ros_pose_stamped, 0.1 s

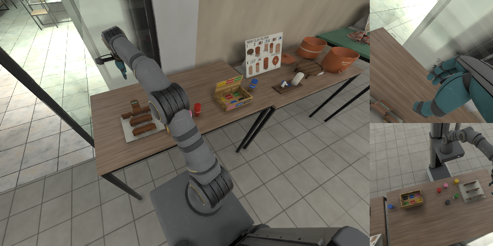R 660 73 307, 0 1 -100, 99 -10 0, 44, tips 13 11 104, 18 68 105, 3 68 105. Base. Camera 4 122 702, 52 -30 -80, -50 -86 0
pose: {position: {x: 0.6604, y: 0.0731, z: 0.3070}, orientation: {x: -0.742, y: -0.670, z: -0.004, w: 0.006}}
gripper: {position: 0.0436}
thumb: {thumb_x: 0.0130, thumb_y: 0.0114, thumb_z: 0.1040}
index: {index_x: 0.0177, index_y: 0.0677, index_z: 0.1052}
middle: {middle_x: 0.0035, middle_y: 0.0675, middle_z: 0.1048}
base: {forward: 0.0000, left: 0.0000, turn_left: 0.000}

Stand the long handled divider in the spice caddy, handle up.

pose: {position: {x: 0.6620, y: 0.0822, z: 0.3045}, orientation: {x: -0.737, y: -0.676, z: -0.001, w: 0.000}}
gripper: {position: 0.0440}
thumb: {thumb_x: 0.0131, thumb_y: 0.0111, thumb_z: 0.1041}
index: {index_x: 0.0177, index_y: 0.0679, index_z: 0.1052}
middle: {middle_x: 0.0034, middle_y: 0.0670, middle_z: 0.1049}
